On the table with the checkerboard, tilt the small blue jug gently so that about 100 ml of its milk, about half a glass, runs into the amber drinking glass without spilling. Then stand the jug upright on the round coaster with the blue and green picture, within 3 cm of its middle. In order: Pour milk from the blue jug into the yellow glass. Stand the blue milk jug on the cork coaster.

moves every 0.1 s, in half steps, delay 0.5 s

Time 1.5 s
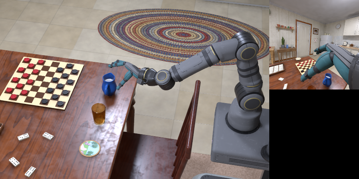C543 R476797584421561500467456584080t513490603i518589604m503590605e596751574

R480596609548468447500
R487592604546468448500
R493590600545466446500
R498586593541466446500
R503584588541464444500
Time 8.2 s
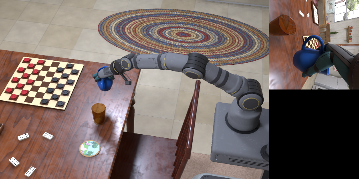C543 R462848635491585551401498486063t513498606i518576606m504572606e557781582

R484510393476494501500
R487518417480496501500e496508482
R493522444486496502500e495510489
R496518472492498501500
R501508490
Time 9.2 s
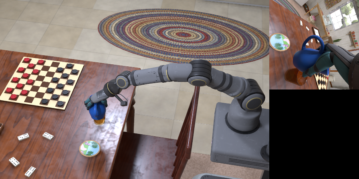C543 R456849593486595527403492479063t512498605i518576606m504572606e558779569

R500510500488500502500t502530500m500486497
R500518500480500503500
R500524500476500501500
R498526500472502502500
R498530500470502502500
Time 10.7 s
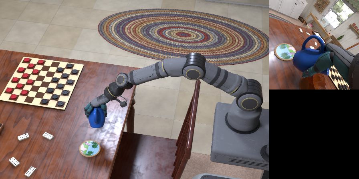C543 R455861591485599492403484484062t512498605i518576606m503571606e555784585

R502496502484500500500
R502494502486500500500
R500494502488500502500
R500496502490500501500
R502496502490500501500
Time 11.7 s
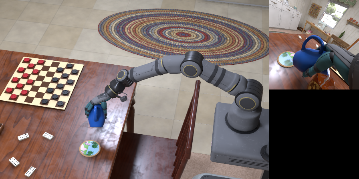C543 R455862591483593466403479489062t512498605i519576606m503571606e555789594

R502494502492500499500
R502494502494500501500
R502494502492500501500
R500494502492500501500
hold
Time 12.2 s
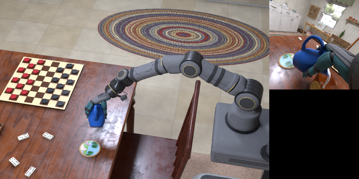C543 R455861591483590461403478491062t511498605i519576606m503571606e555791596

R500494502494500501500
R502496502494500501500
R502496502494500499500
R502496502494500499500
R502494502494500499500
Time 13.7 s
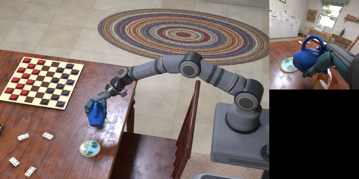C543 R455860591483584449403477494062t511498605i519576606m503571606e555794599

R502496502
hold
hold
hold
R500496502498500498500
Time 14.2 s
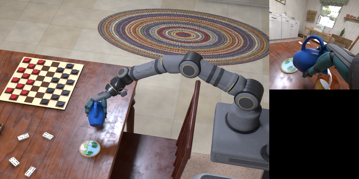C543 R455860591483583447403477494062t511498605i519576606m503571606e555795600

hold
R500494502496500497500
R500494502496500497500
R500494502496498497500
R500494502496498497500
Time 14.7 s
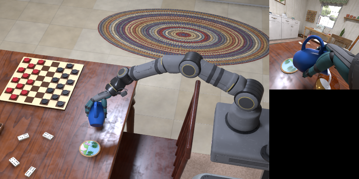C543 R455860591483583447403477494062t511498605i519576606m503571606e555794600

hold
R502494502496500499500
R502496502496500501500
R502496502496500501500
R500496502496500501500
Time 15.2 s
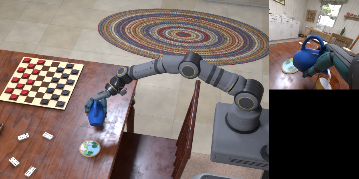C543 R455859591485582445402479495062t511498605i519576606m503571606e555796600

hold
R500498500502500500500
R502502498512500500500
R501504496524500499500
R501506494532500500500
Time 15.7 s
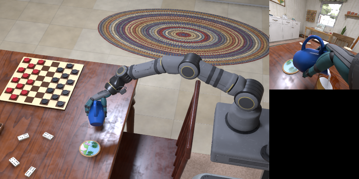C543 R455859591486581443402479494062t511498605i519576606m503571606e554797600

R501506494540500499500
R501506494542500499500
R501502496546500498500
R501500496546500498500
R501498494548500498500
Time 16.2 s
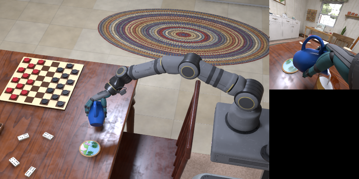C543 R455860591486583447402480494062t511498605i519576606m503571606e554796599

R501496492548500498500t504536499
R501496490548500500500
R501494490544500500500
R501496492532500500500
hold
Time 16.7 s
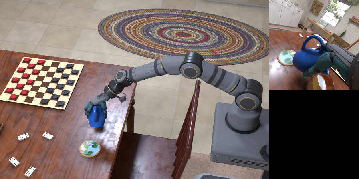C543 R455862591487596474402483488062t511498605i519576606m503571606e555789591

hold
hold
hold
hold
hold
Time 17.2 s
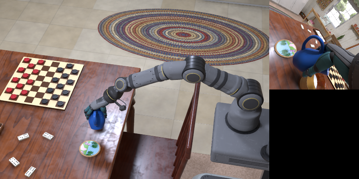C543 R455862590487599506402488483062t512499605i519576606m503571606e555784580

hold
R501494492508498501500
R498494482516498500500
R493494465526494501500
R490498453534492500500
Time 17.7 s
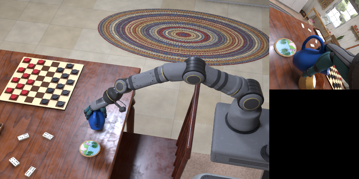C543 R455862590487599509402489483062t512499605i519576606m503571606e555784578

R487500443540490501500
R482504440543488503500
R478510436543486505500t501536499
R475520435543484505500
R475532435537484505500
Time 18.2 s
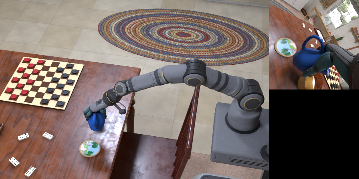C543 R454862588487598516402490481062t513499605i519576606m503571606e555784574

R478544440529486504500
R484548458516488502500
R490546473
R496538488
R499530496
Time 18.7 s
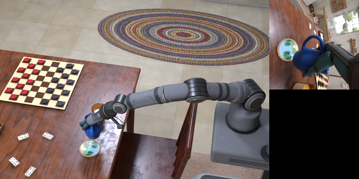C543 R450864576483589542405496470062t512499606i519576606m503571606e554792556

R500518500498498502500
hold
hold
hold
hold
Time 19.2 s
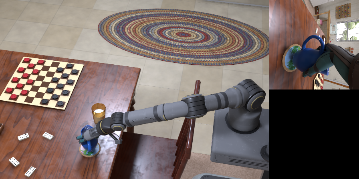C543 R447873568478582552407499463062t512499606i519576606m503571606e554805550

R500502502t501518502i499486500m500493499
Rt501500500i500499500m500499500
Rt500499500i500501500m500501500
Ri500501500m500501500
Rt499500500i500502500m500502500
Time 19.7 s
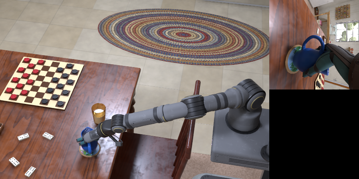C543 R447875567476582551408497462062t512499606i519576606m503571606e553805550

Rt501500500i500502500m500502500
Rt501498500i500508500m500513500
Rt502496499i499507500m501518499
Rt502495499i499506499m501513499
Rt501497499m500504499
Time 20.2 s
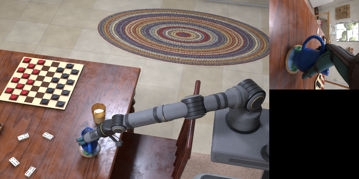C543 R447875567476583551408497462069t511494605i519578606m503573606e553806550

Rm500499500
hold
hold
Rt500501500
hold
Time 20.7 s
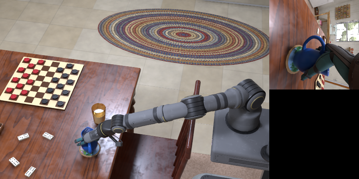C543 R447876567477583551408498462080t513491604i518587605m504590605e553806550

hold
hold
hold
hold
hold
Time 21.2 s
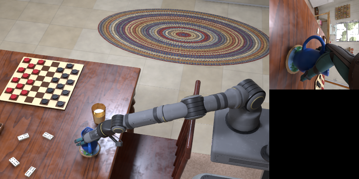C543 R447875567477582551408498462080t513490603i518588605m503589605e553806550

hold
hold
hold
hold
hold
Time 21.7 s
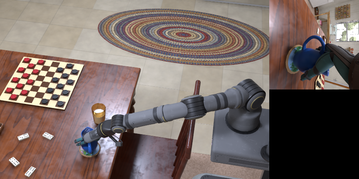C543 R447875567477582551408498462080t513491603i518588605m503589605e553806550

hold
hold
hold
hold
hold
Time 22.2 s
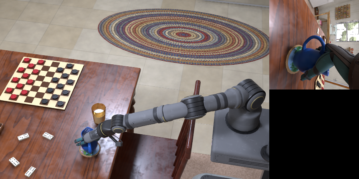C543 R447875567477582551408498462080t513491603i518588605m503589605e553806550

hold
hold
hold
hold
hold
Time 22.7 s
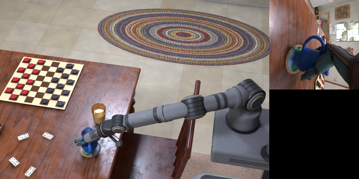C543 R447875567477582551408498462080t513491603i518588605m503589605e553806550

hold
hold
hold
hold
hold
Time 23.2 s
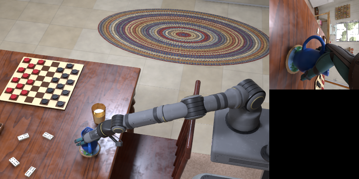C543 R447875567477582551408498462080t513491603i518588605m503589605e553806550

hold
hold
hold
hold
hold
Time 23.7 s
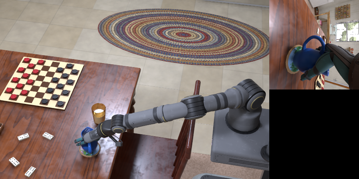C543 R447875567477582551408498462080t513491603i518588605m503589605e553806550

hold
hold
hold
hold
hold
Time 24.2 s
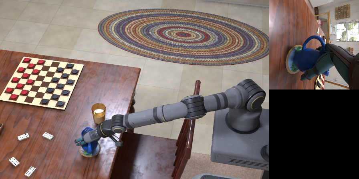C543 R447875567477582551408498462080t513491603i518588605m503589605e553806550

R502492498t500499500i500501500m500501500
R507480489
R511458476
R519438463
R526418454e536448453
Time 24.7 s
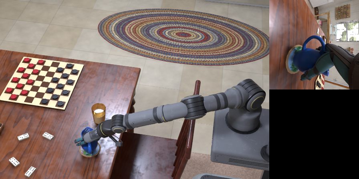C543 R447875567477582551408498462080t513491603i518588605m503589605e553806550

R532408452e544444450
R538404453e550440453
R547404456e553434461
R554408465
R557412473
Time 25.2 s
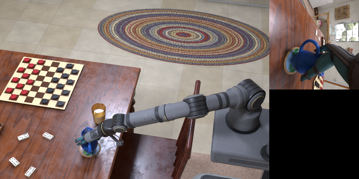C543 R448870564476582551408497462080t513490603i518588605m503590605e555802547

R552426481
R543442488
R532462496
hold
hold
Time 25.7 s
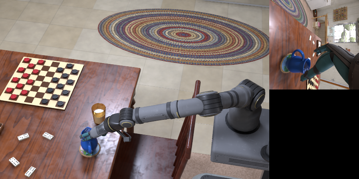C543 R457851554476582551408497461080t513490603i518588605m503590605e566788539

hold
hold
hold
hold
hold
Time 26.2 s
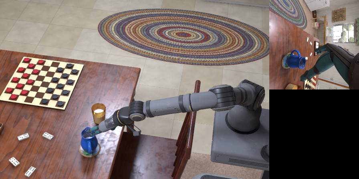C543 R465840551476583551408497462080t513490603i518588605m503590605e575779536

R501498504
hold
hold
hold
hold
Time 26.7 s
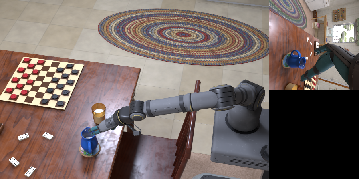C543 R465840552477582551408498462080t513490603i518588605m503590605e575779536

hold
hold
hold
hold
hold
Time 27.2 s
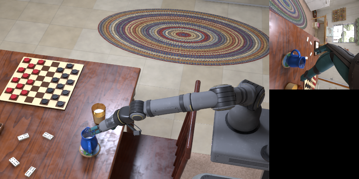C543 R465840552477582551408498462080t513490603i518588605m503590605e575779536

hold
hold
hold
hold
hold
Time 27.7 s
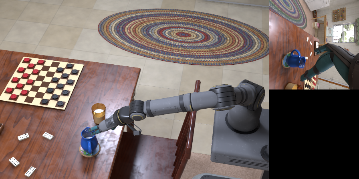C543 R465840552477582551408498462080t513490603i518588605m503590605e575779536

hold
hold
hold
hold
hold
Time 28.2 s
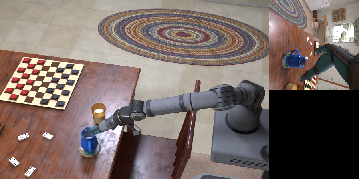C543 R465840552477582551408498462080t513490603i518588605m503590605e575779536

hold
hold
hold
hold
hold
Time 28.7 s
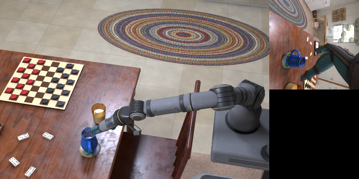C543 R465840552477582551408498462080t513490603i518588605m503590605e575779536

done
